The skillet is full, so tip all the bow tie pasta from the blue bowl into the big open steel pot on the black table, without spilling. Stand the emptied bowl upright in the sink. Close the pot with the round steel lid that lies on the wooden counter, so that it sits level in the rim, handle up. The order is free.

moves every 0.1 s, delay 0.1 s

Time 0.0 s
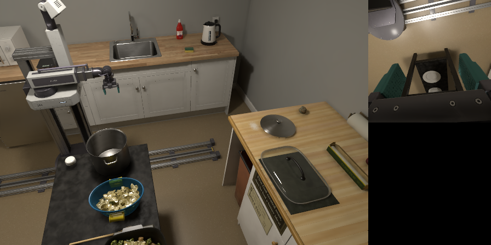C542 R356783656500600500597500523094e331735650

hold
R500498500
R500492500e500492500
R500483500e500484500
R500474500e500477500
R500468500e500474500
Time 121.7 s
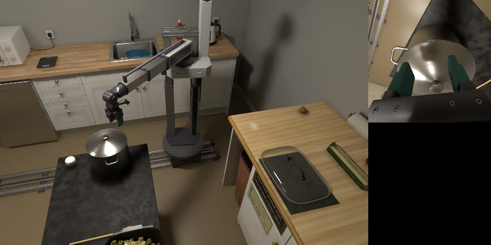C542 R397753530500600500585500448060e410704551

hold
hold
hold
hold
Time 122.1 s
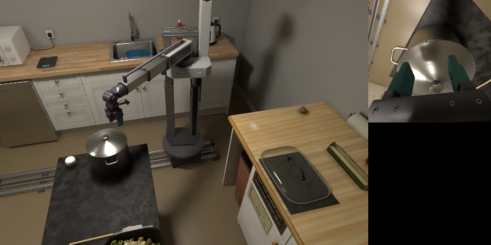C542 R397753530500600500585500448060e410704551

done
